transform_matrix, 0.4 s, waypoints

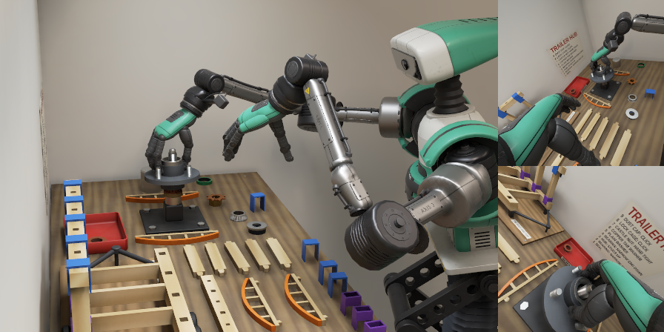R 692 -74 1001, 0 0 -100, 84 54 0, 46, tips 16 17 124, 22 78 126, 3 78 126, -12 71 122, -27 82 109. L 475 157 1114, -7 -25 -96, -97 25 1, 96, tips 15 12 123, 21 -106 124, 4 -106 125, -13 -107 122, -28 -104 102. Base. Camera 423 1559 1541, 5 -95 -31, -100 -6 2
right matrix: -0.540 0.842 0.002 0.692 0.842 0.540 -0.002 -0.074 -0.003 0.000 -1.000 1.001; gripper: 0.046; thumb: 0.016 0.017 0.124; index: 0.022 0.078 0.126; middle: 0.003 0.078 0.126; ring: -0.012 0.071 0.122; little: -0.027 0.082 0.109
left matrix: -0.242 -0.968 -0.072 0.475 -0.934 0.253 -0.253 0.157 0.263 0.006 -0.965 1.114; gripper: 0.096; thumb: 0.015 0.012 0.123; index: 0.021 -0.106 0.124; middle: 0.004 -0.106 0.125; ring: -0.013 -0.107 0.122; little: -0.028 -0.104 0.102
base: 0.000 0.000 0.000

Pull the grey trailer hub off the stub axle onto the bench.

right matrix: -0.540 0.842 0.005 0.689 0.842 0.540 -0.002 -0.074 -0.004 0.003 -1.000 1.009; gripper: 0.031; thumb: 0.021 0.070 0.100; index: 0.020 0.044 0.115; middle: 0.005 0.060 0.120; ring: -0.012 0.070 0.122; little: -0.027 0.079 0.109
left matrix: -0.243 -0.968 -0.071 0.472 -0.934 0.253 -0.254 0.157 0.263 0.004 -0.965 1.114
